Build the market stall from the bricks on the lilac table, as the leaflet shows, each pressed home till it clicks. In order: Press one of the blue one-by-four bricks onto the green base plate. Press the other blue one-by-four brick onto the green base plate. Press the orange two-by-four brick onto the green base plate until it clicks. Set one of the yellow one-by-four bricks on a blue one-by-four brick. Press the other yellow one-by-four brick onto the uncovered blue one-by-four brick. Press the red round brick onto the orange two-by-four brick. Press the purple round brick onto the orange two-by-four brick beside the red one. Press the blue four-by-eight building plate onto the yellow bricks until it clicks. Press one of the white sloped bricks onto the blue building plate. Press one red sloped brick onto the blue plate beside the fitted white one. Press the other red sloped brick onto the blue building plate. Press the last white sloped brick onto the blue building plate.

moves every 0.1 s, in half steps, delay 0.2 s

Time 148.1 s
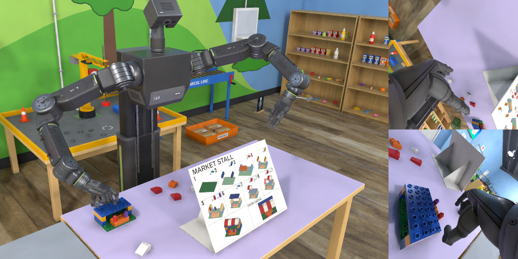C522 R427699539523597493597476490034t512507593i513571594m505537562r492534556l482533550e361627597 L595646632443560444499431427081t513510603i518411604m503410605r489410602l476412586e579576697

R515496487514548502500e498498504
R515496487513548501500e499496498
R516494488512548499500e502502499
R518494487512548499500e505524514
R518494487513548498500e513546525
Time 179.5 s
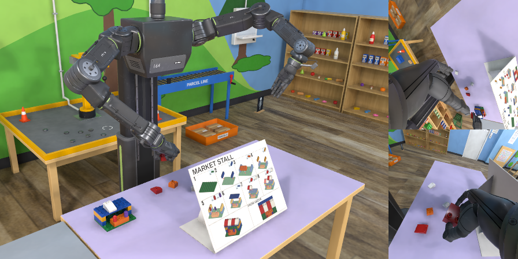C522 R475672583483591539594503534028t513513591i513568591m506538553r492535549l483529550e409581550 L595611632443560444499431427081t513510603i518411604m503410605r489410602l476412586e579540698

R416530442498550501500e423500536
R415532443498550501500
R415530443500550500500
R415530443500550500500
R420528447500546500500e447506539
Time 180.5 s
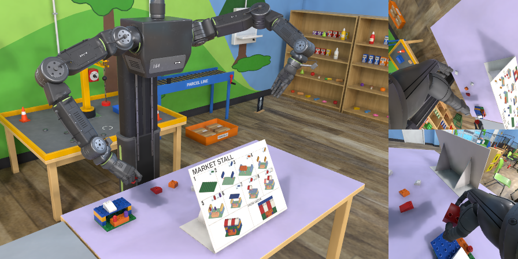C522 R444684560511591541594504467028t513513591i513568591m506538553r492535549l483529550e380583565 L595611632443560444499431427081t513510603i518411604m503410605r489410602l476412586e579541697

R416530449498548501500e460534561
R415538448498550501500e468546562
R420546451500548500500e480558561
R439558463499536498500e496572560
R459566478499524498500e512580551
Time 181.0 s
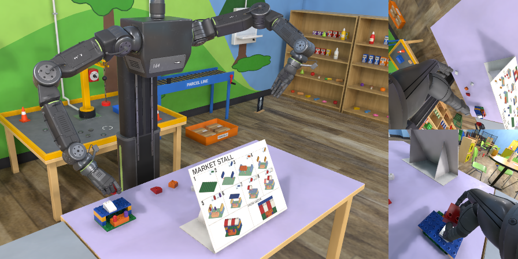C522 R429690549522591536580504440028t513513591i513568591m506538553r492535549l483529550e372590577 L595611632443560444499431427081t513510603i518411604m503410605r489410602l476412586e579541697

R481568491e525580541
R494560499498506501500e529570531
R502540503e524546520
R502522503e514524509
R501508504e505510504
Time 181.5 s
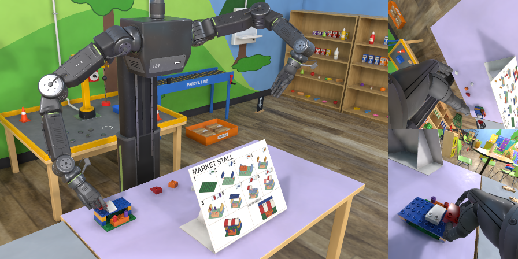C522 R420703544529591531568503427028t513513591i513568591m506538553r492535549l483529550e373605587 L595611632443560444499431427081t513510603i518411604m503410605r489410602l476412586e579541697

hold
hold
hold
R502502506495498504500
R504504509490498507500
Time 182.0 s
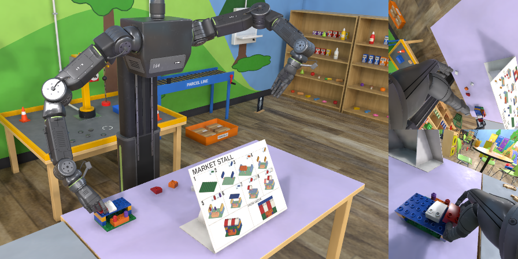C522 R421706544528591530568503427028t513513591i513568591m506538553r492535549l483529550e375608588 L595611632443560444499431427081t513510603i518411604m503410605r489410602l476412586e579541697

R505508511e498506514
R504510509e503514515
R502508506
hold
R500502503
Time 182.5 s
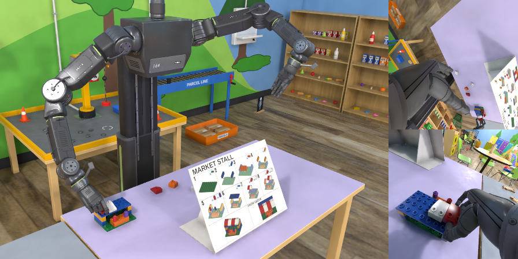C522 R421707545525593527569503427028t513513591i513568591m506538553r492535549l483529550e375608590 L595611632443560444499431427081t513510603i518411604m503410605r489410602l476412586e579541697

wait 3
R500500500
R500502500498498501500
Re504510505
R498504501501498502500
R500506503505500504500
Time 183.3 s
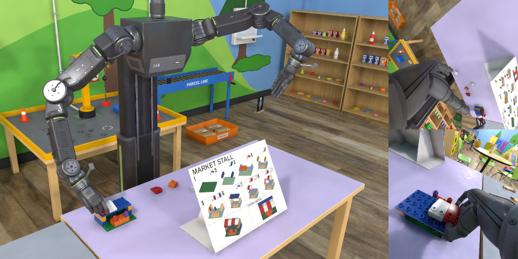C522 R422708545525593527569502427028t513513591i513568591m506538553r492535549l483529550e375610591 L595611632443560444499431427081t513510603i518411604m503410605r489410602l476412586e579541697

R501506502507500507500
R501508502513500511500
R501510502515500514500i501495499
R501510502514500512500
hold
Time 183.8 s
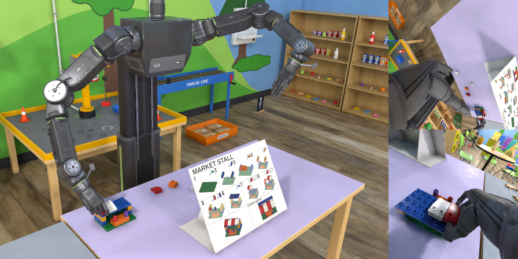C522 R422708545522593530569507428027t513513591i513568591m506538552r492535549l483529550e376609589 L595611633443560444499431427081t513510603i518411604m503410605r489410602l476412586e579541697

R498504501i500496500
hold
hold
R500500503t500507499i500497500
R500498503t500502500i500499500
R500496503t500499500i500501500
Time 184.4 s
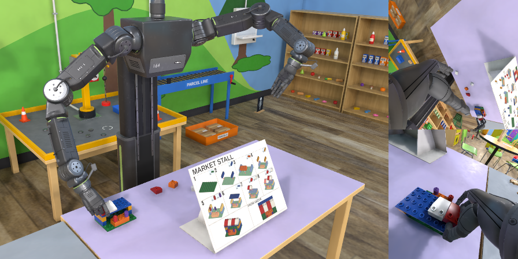C522 R421709545517592535568515428028t513513591i513568591m506538552r492535549l483529550e377607585 L596611633443560444499431427081t513510603i518411604m503410605r489410602l476412586e579541697

R498492501t499498500
R498478501t499498500i500502502
R500462500t500498501i500502503
R507456493t500498501i500502503
R517460483t501497502i500500501m500499504r500500502l500502500
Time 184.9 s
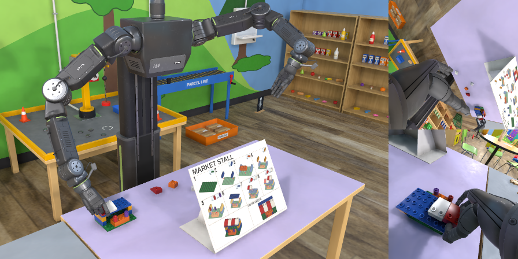C522 R421708545517592535568515429031t512510591i513570591m506538552r492535549l483529550e376606584 L596611632443560444499431427081t513510603i518411604m503410605r489410602l476412586e579541697

R528478470m500499505l499503500
R535494463m500500505r500499505
R529514469m500500505l500502499
R516528481m500500505r500499504l500501500
R505534494l500501500
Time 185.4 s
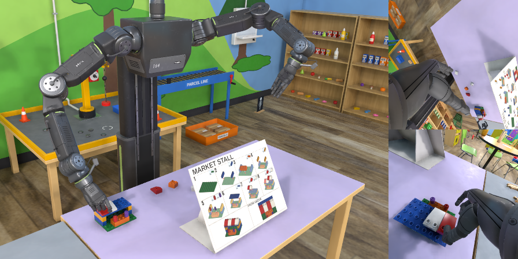C522 R425702541516592536568515429035t513507593i513571593m506537557r492534551l482531550e376601580 L595611632443560444499431427081t513510603i518411604m503410605r489410602l476412586e579541697

R500534500
R500528503t500500499i499500500
R499528506t498500500
R499524506
R499520506
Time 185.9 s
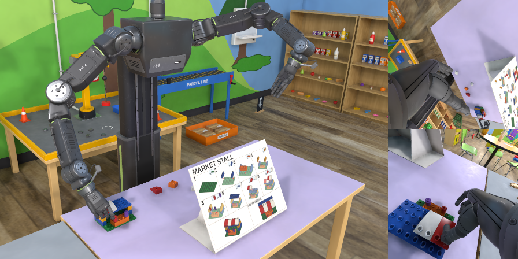C522 R427707538517592536568516429034t516507592i513571593m506537562r492533555l482532550e381608580 L596611633443560444499431427081t513510603i518411604m503410605r489410602l476412586e579540697

R502508503t494499502
R506496501
R507496500t493499502
R506500498
R503510498t495500501
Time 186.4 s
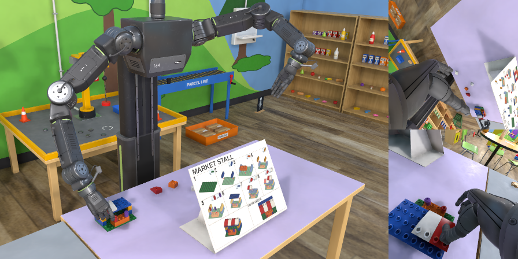C522 R428707537515592537568517429035t516507592i512571593m506537562r492533555l482532550e382608579 L596611633443560444499431427081t513510603i518411604m503410605r489410602l476412586e579541697

R501516502
R500522503
R498524504
hold
R499520506
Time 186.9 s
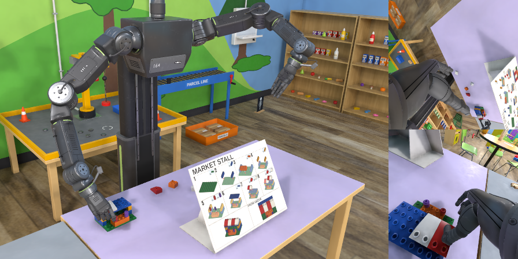C522 R429707536516592536568516428034t513507592i512571593m506537562r492533555l482532550e383609580 L596611633443560444499431428081t513510603i518411604m503410605r489410602l476412586e579541697

R502508503
R506494501
R506484498e488484494
R505476496
R503478498t499500501
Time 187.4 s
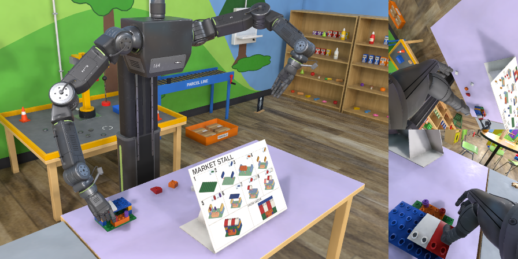C522 R429708536515592537568517429034t514507592i512571593m506537562r492533555l482532550e384609579 L596611633443560444499431427081t513510603i518411604m503410605r489410602l476412586e579541697

Rt502500500
R501492502
Rt502500499
hold
hold
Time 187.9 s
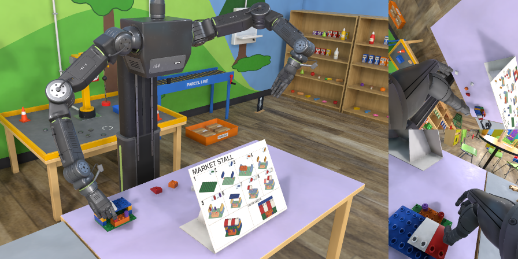C522 R430705535516592535568515429035t511507594i512571593m506537562r492533555l482532550e382606578 L595611632443560444499431427081t513510603i518411604m503410605r489410602l476412586e579541697

R487504512
R478510521
R478518521
R488524514
R495526506
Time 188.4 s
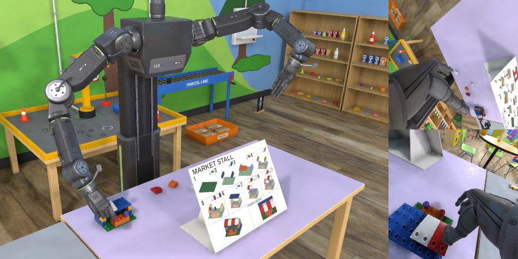C522 R428705537517592536568515429035t512507593i512571593m506537562r492533555l482532550e381606579 L596611632443560444499431427081t513510603i518411604m503410605r489410602l476412586e579541697

R499526506t500500501
R499526506
R500522507
R504508505
R507494503t495499502
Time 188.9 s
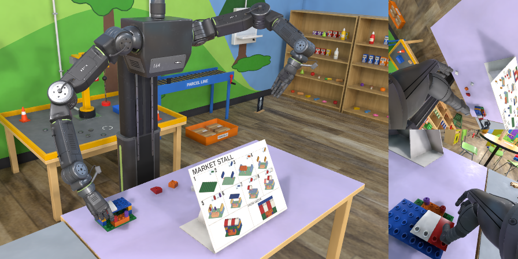C522 R427707537516592536568517429034t517508591i512571593m506537562r492533555l482532550e382608580 L596611633442560444499431428081t513510603i518411604m503410605r489410602l476412586e579541697

R507494500
R506498498t495499502
R503508498t496499501
R503516500
R500522503
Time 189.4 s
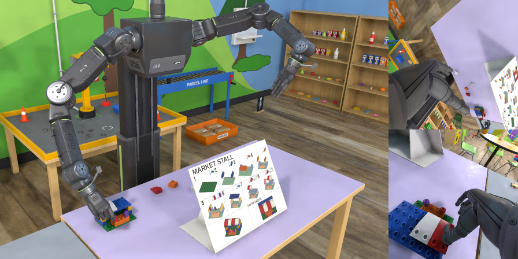C522 R428707537516592536568516429035t514507593i512571593m506537562r492533555l482532550e382608579 L596611632443560444499431427081t513510603i518411604m503410605r489410602l476412586e579541697

R500526503
R498524504
R501520504t495499502
R502508503t493500502
R506494501
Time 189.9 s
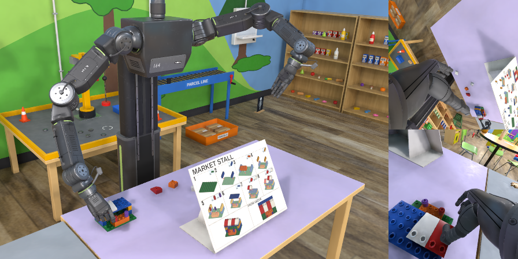C522 R428708536516592536568517429035t516507592i512571593m506537562r492533555l482532550e384610579 L596611633443560444499431428081t513510603i518411604m503410605r489410602l476412586e579541697

R508482497
R506474495t495499502
R503476498t498500501
Rt502500499
Rt503501499
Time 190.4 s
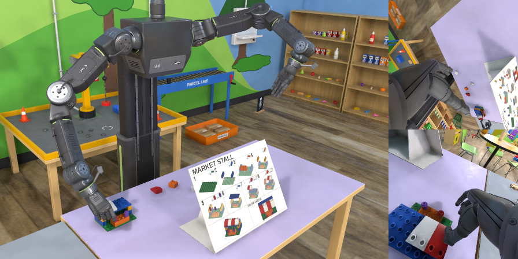C522 R430706535516592536568516429035t510506594i512571593m506537562r492533555l482532550e382608578 L596611632443560444499431427081t513510603i518411604m503410605r489410602l476412586e579541697

hold
hold
hold
R500494500
R500486503
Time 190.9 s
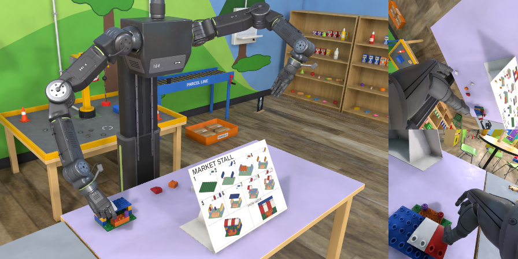C522 R430704535517592535568515429034t512507593i512571593m506537562r492533555l482532550e381606578 L596611632443560444499431427081t513510603i518411604m503410605r489410602l476412586e579541697

R501464504500498500500
R503442508499492498500e475444479
R507438517499480498500
R513450528499466498500
R519468536500456497500
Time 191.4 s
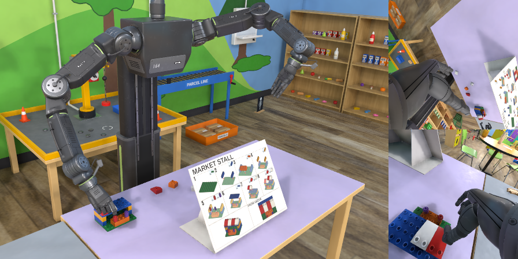C522 R430698535516592535570515430034t513507593i512571593m506537562r492533555l482532550e379602577 L595611632443560444499431427081t513510603i518411604m503410605r489410602l476412586e579541697

R520480538500452497500
R521490539500452497500
R521494539500452497500
R521496539500452497500
R521496539500450497500
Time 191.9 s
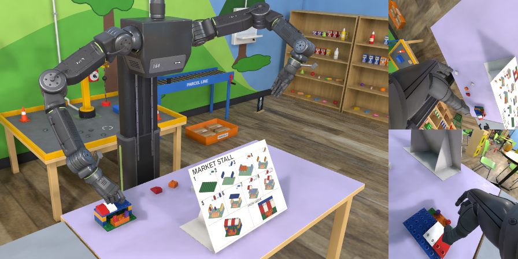C522 R434693542506592538588514454034t513507593i512571593m506537562r492533555l482532550e377596574 L596611632443560444499431427081t513510603i518411604m503410605r489410602l476412586e579541697

R521496539500450497500
R521496539500450497500
R521496539502452499500
R521496539502452499500
R522496541502452499500
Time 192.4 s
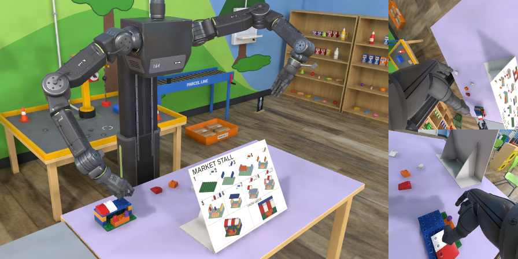C522 R438692550494592539598512487034t513507593i512571593m506537562r492533555l482532550e380599573 L596611632443560444499431427081t513510603i518411604m503410605r489410602l476412586e579541697

R520498542502452499500
R519498540500450497500
R519498540500450497500
R522498541502452499500e531514488
R522498541502452499500
